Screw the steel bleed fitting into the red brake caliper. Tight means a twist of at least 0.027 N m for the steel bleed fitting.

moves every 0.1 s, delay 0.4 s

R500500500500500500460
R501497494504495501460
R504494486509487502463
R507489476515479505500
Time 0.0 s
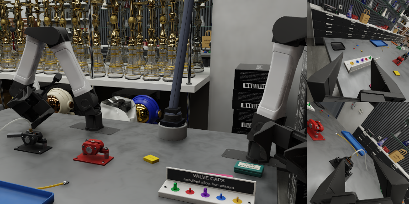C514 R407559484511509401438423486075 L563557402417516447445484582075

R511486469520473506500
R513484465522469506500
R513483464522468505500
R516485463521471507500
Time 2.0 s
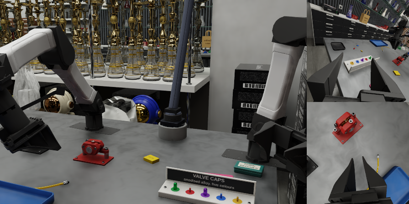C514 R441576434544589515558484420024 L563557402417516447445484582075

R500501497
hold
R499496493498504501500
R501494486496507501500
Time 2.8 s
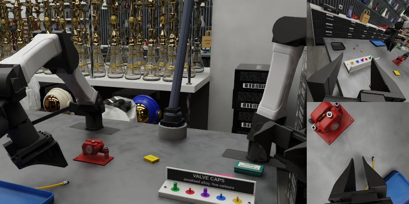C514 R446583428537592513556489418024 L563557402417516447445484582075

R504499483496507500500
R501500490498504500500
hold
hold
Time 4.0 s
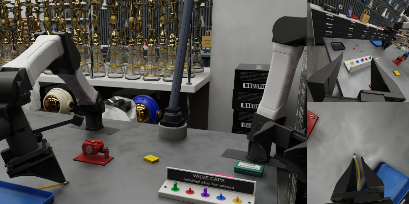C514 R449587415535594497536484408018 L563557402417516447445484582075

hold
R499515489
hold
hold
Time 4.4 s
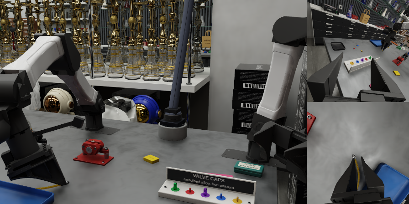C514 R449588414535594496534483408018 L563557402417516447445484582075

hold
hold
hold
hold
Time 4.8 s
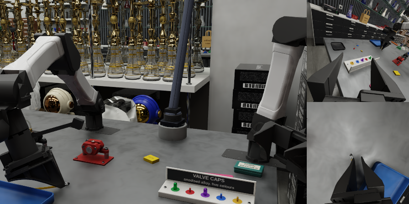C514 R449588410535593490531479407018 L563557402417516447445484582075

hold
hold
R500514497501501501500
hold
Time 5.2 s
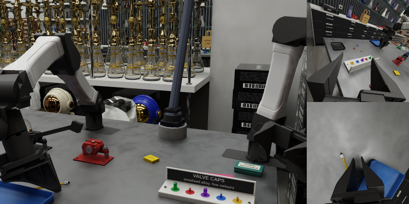C514 R448589407534593485527475407018 L563557402417516447445484582075

hold
hold
hold
hold
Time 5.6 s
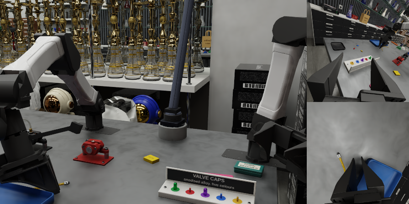C514 R448588405533593482526473407018 L563557402417516447445484582075

hold
hold
R499509498501500502506
R500505500
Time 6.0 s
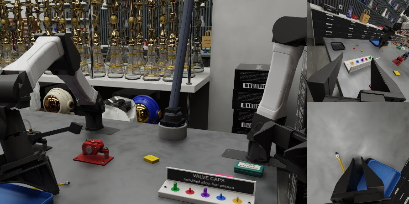C514 R448588404533592481526472408018 L563557402417516447445484582075

R500499503
R501494507500498500500
R502491510500496499500
R503488512500494499500
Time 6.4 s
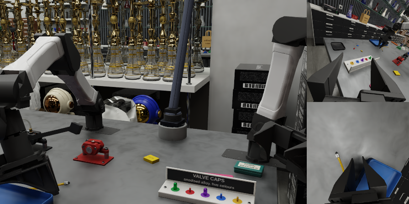C514 R448588404533593481526472408024 L563557402417516447445484582075

R503489514501493498500
R503492516501492497500
R503496517502493497500
R503498517502494497500
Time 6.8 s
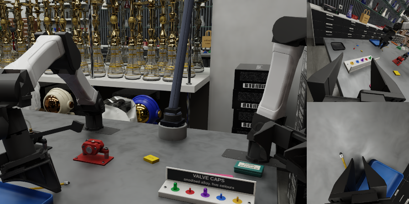C514 R449588407533593484529474408024 L563557402417516447445484582075

R502500515503496498500
R502500512503498498500
R501500507
hold
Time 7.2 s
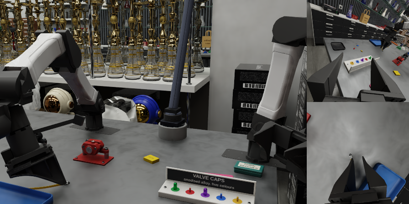C514 R450587413537593490538475411024 L563557402417516447445484582075

hold
hold
R499500501500500500490
R498502501
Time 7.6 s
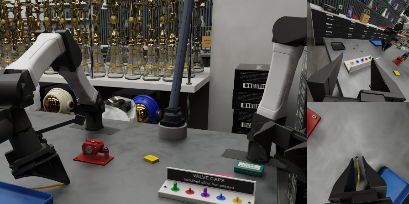C514 R450588417538592494540477411024 L563557402417516447445484582075

R498503501
R498503500
R499502500
R499502500500500500486
hold
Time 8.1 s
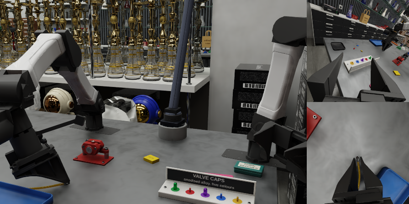C514 R450588417538592494540478411014 L563557402417516447445484582075

hold
hold
R499502501
hold
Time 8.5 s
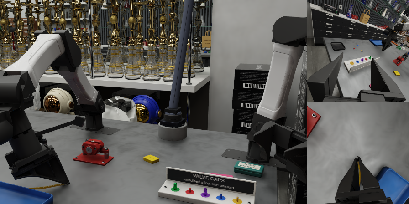C514 R450589417538592494540477411006 L563557402417516447445484582075

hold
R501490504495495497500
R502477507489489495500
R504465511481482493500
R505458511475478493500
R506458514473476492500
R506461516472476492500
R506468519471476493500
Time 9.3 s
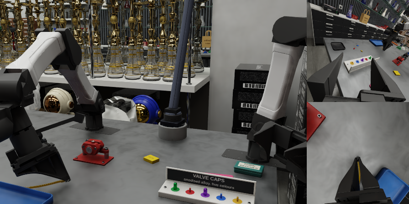C514 R451586418541591492546472416006 L563557402417516447445484582075

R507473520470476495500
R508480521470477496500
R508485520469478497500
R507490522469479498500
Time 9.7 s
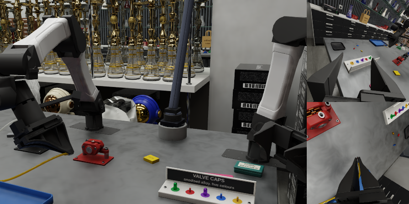C514 R453571423552583478566445450007 L563557402417516447445484582075

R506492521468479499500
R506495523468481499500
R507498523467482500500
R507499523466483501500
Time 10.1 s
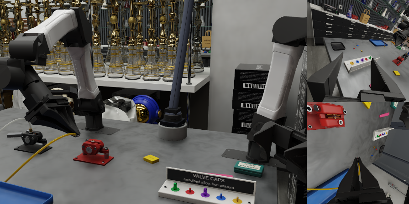C514 R456563430563570467574433499007 L563557402417516447445484582075

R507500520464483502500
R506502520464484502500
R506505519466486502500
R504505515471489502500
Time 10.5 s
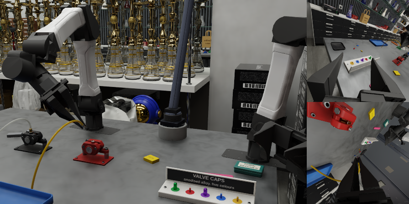C514 R458560437571558460570442542007 L563557402417516447445484582075

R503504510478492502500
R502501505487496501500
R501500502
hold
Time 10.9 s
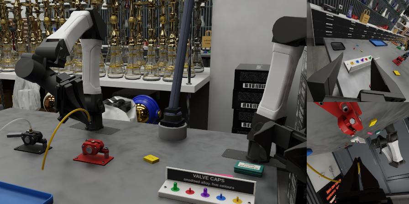C514 R461559446579541455556480581007 L563557402417516447445484582075

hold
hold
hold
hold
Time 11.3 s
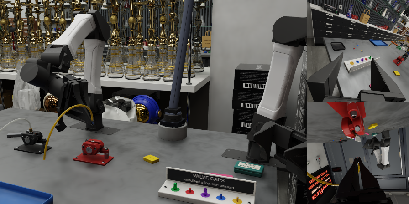C514 R462560449582534454550499587007 L563557402417516447445484582075

hold
hold
hold
R500503500499501499500
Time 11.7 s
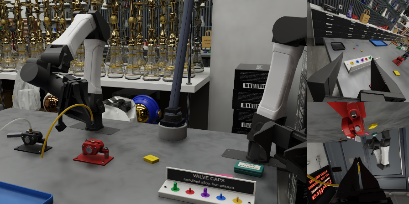C514 R462560449582534454550499587007 L563557402417516447445484582075

R499507500
R499512500500502500500
R499513499500503500500
R499516499500504500500
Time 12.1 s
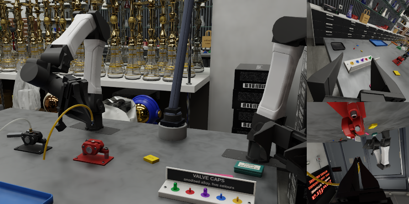C514 R462560449582534454550499587006 L563557402417516447445484582075

R500515499500503500500
R499512499499503501500
R499509499
R499506500500501500500
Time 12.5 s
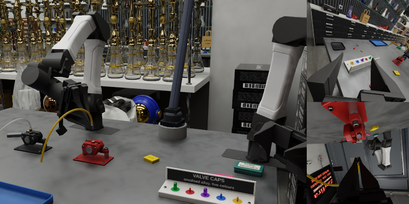C514 R462564449581533451552499585006 L563557402417516447445484582075

hold
hold
hold
hold
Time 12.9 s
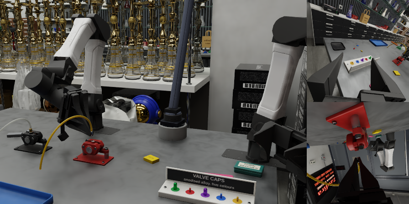C514 R461568449579533448555499583006 L563557402417516447445484582075

R501506501500502500500
R502509501500503500500
R501508501500503500500
hold
hold
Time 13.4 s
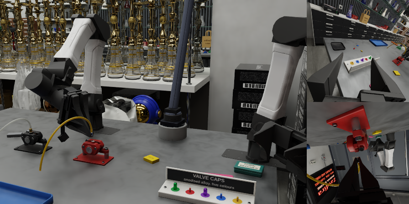C514 R461568449579533448555499583006 L563557402417516447445484582075

hold
hold
R501500500499501500500
R501501500499502500500
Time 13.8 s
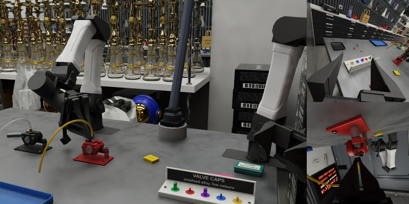C514 R462571449577532445558499581006 L563557402417516447445484582075

R501502500499502500500
R501503500499502500500
R501504500499502500500
R500504500499502499500
R501500501501500500500
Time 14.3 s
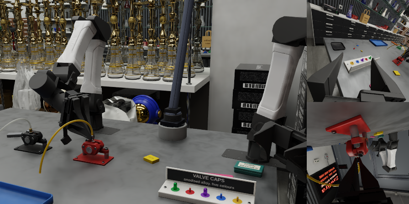C514 R462571449577531444559499580006 L563557402417516447445484582075

hold
hold
hold
hold
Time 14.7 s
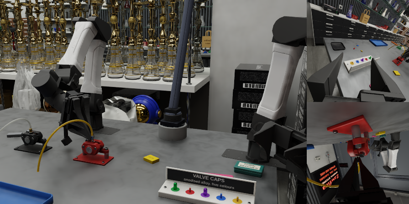C514 R462571448575530441561501579007 L563557402417516447445484582075

hold
hold
hold
hold
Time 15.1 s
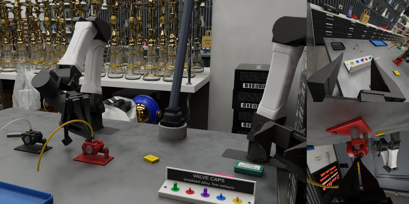C514 R462571449575531442561500579006 L563557402417516447445484582075

hold
hold
hold
hold
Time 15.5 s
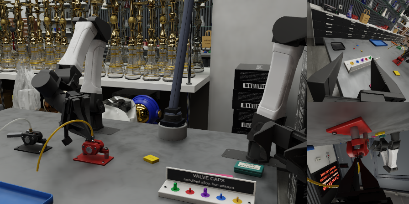C514 R462571449575531442561500579006 L563557402417516447445484582075

R501500500500499499500
R501499500501498499500
R502500499
R502501500502500500500
R501503500501502501500
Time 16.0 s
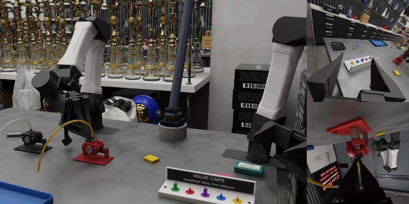C514 R462571449575531442561500579006 L563557402417516447445484582075

R500503499501502502500
hold
hold
hold
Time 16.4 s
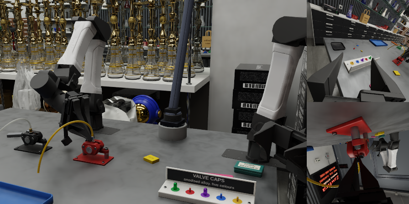C514 R462571449576531443560499580007 L563557402417516447445484582075

hold
hold
hold
R501504499501508503500
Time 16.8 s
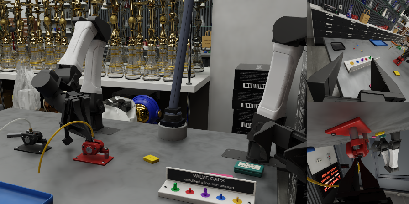C514 R462571449575531442562498579006 L563557402417516447445484582075

R501504499502516505500
R501503499502523507500
R500500497501527507500
R500496495500529508500
R499493494498530509500
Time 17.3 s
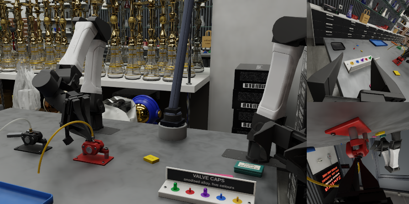C514 R462571449573531439564498577006 L563557402417516447445484582075

R498495497499531508500
R498499500499532507500
R498501501500532507500
R498504503501532507500
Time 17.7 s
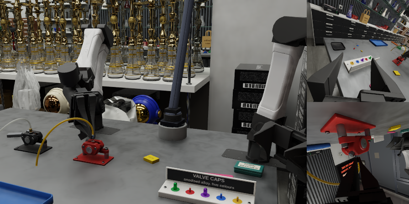C514 R462569447547531417587500549006 L563557402417516447445484582075

R497503504501532507500
R497500503499532507500
R496498504499533507500
R497498505500532506500
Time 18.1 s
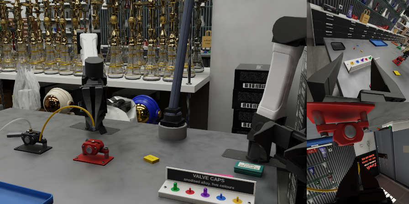C514 R462564446510526404599496509006 L563557402417516447445484582075

R498496504500526505500
R498495503500519504500
R499497502500511502500
hold
